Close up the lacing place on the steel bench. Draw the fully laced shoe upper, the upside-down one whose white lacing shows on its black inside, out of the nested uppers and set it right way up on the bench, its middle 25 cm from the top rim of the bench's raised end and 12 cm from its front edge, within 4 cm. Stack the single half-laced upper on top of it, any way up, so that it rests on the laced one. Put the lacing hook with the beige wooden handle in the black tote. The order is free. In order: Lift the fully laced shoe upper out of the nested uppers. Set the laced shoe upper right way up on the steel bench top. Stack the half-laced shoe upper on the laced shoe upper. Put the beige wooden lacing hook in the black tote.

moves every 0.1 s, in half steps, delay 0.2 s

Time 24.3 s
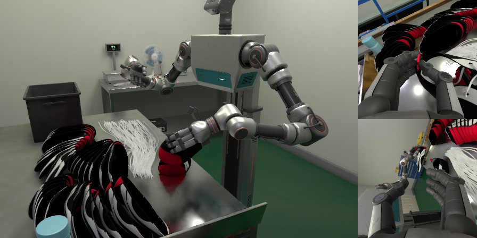C519 R452560607535531412448585509038t500471645i523527647m500527647r477527647e472589712 L496602469412546487506537593000t500509644i523498644m500491646r477493646e629591491

R534452502513494529500 L530556445476490488500
R533454503512494528500 L516560471487494493500
R530458503512494525500 L507564490
R523468502509496520500 L503556500499498499500
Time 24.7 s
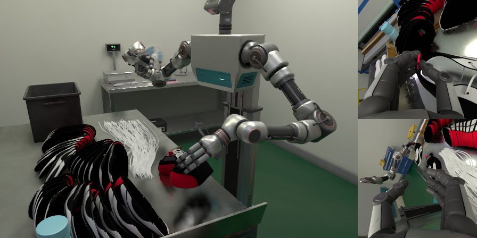C519 R460549608530548418429569515038t500471645i523527647m500527647r477527647e461575715 L505614453419550468503558582000t500509644i523498644m500491646r477493646e633590492

R517476502506496514500 L500542503
R510488501 L499522501
hold
R500500500500500500500
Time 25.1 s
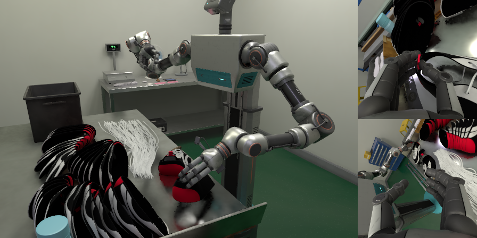C519 R464543609525558422420558517038t500471645i523527647m500527647r477527647e455564717 L505625453420550467503559581000t500509644i523498644m500491646r477493646e632592495

hold
hold
hold
L500500500
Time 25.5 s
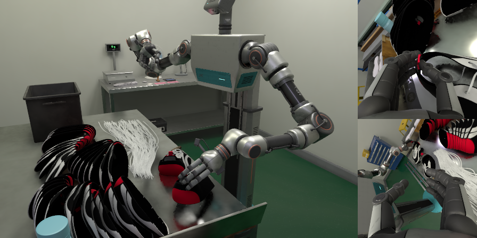C519 R465543609525558422420558517038t500471645i523527647m500527647r477527647e455564717 L505625453420550466503559581000t500509644i523498644m500491646r477493646e632592495

L500502500
L501508499501500499500
L504514498506500497500
L506522497507500496500
L506526494507500496500
L504526496508500497500
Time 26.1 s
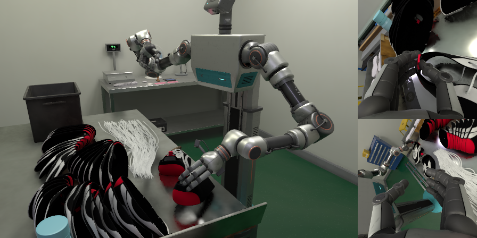C519 R465543609525558422420558517038t500471645i523527647m500527647r477527647e455564717 L506627453421552468504557582000t500509644i523498644m500491646r477493646e632592494

L506526497508500497500
L506524497507500496500e496504502
L503518497506500497500i500507496m500522487e496506502
L501510499e497502500
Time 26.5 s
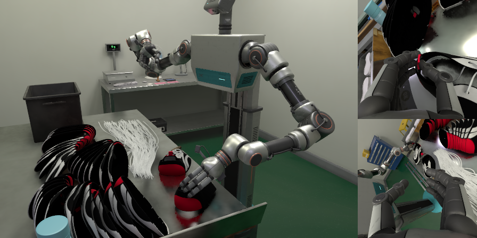C519 R465543609525558422420558517038t500471645i523527647m500527647r477527647e455564717 L507633452422556471505552585000t500509644i523498644m500491646r477493646e631591493

Le499500499
R499500499
hold
R499500499 L499502499500500500500
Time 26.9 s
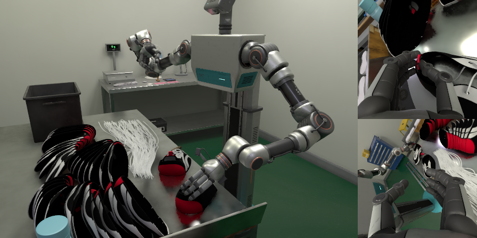C519 R465543609525557422420558516038t500471645i523527647m500527647r477527647e455564717 L507634451423557472505551586000t500509644i523497644m500491646r477493646e631591493

hold
hold
L500502500
L500500500
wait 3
Lt500482491i500507497m500518491r500512494
Lt500491496i500503498m500511495r500506497
Lt500501500i500499500m500501500r500499500
Lm500499500
Lt500502500i500498500m500499500r500498500
Lt500502500i500498500m500498500r500498500
Lt500503500i500497500m500497500r500497500
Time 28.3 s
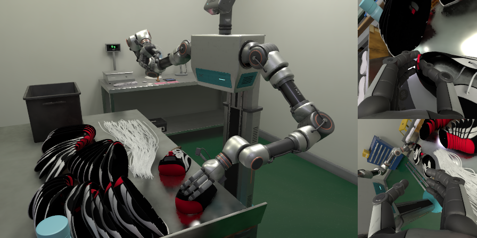C519 R464543609525558422420558517038t500471645i523527647m500527647r477527647e455564717 L507634451423557472505551586004t500511645i523495645m500489647r477491647e631591493

Lt500510500i500489501m500490499r500490500
Lt500513500i500485502m500489500r500488500
Lt500510500i500486502
hold
hold
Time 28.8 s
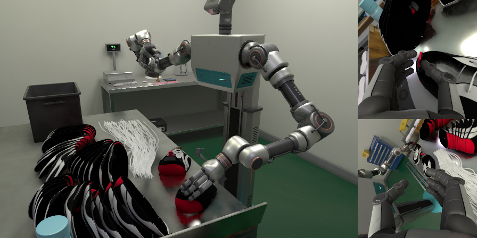C519 R464543609525558422420558517038t500471645i523527647m500527647r477527647e455564717 L507634451423557472505551586022t500520645i523484646m500480646r477482647e631591493

Li500498500
L503496500
L506488503i500499500
L511474505500500497500
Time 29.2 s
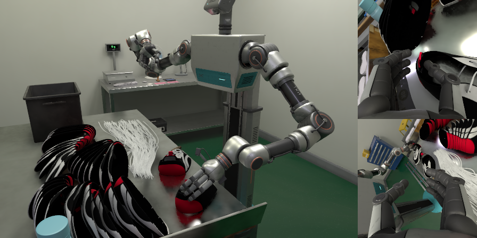C519 R464543609525558422420558517038t500471645i523527647m500527647r477527647e455564717 L507634451423557472505551586028t500524645i523478647m500477647r477478647e631591493

L516460507
L516438504
L513416504
L509410514503500500500e517472485
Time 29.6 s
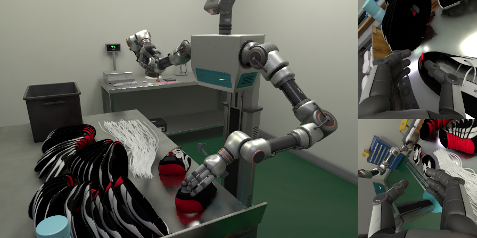C519 R464543609525558422420558517038t500471645i523527647m500527647r477527647e455564717 L510627452423557472506550586028t500524645i523478647m500477647r477478647e635587491

L502414530506498500500
L492434555511496500500
L481458587517496500500
L476476610521496501500
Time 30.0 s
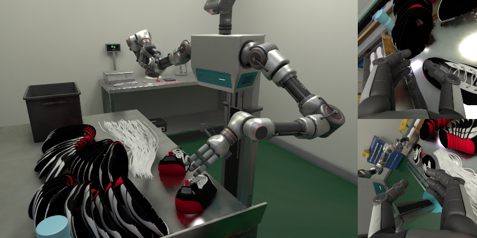C519 R465543609525558422420558517038t500471645i523527647m500527647r477527647e455564717 L511608457424558472505548588029t500524645i523478647m500477647r477478647e637583489

L473488618524494501500e457556528
L472492620525494499500e446564534
L471494621524494498500e436562536
L471496621524494498500e432560540
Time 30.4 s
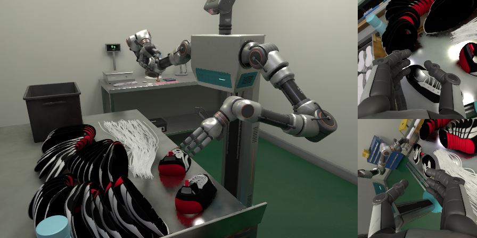C519 R465543609525558422420558517038t500471645i523527647m500527647r477527647e455564717 L506604481425562479501533594029t500524645i523478647m500477647r477478647e628595494

L470500618523496499500e430558547
L474512594520496499500
L482526557514498500500
L487536526
